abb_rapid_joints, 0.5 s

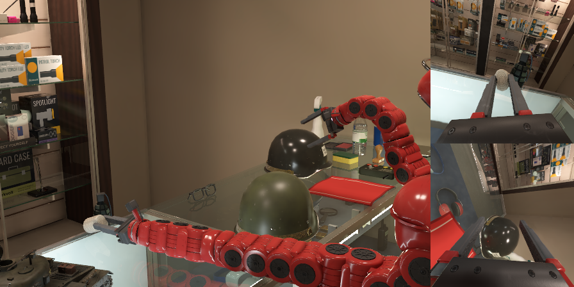R joints 72 33 -26 16 17 -32 105, 731 -424 1180, 86 -7 -51, 47 -28 84, 80. L joints 6 31 4 0 74 -4 123, 985 302 1017, 100 4 -6, 6 -95 31, 27. Torso joints 512. Camera -172 1182 1577, 62 -75 -23, -77 -63 -2
T_ROB_R: MoveAbsJ [71.8,33.2,-25.9,15.6,17.1,-32.5,104.7], vmax, fine, tool0;
T_ROB_R: g_MoveTo 80.0;
T_ROB_L: MoveAbsJ [6.0,30.5,3.9,-0.4,74.3,-4.0,123.3], vmax, fine, tool0;
T_ROB_L: g_MoveTo 26.7;
Set_torso [511.6];

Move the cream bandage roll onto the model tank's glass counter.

T_ROB_L: MoveAbsJ [-3.3,32.4,7.7,-2.7,72.8,-1.5,122.8], vmax, fine, tool0;
T_ROB_L: g_MoveTo 25.4;
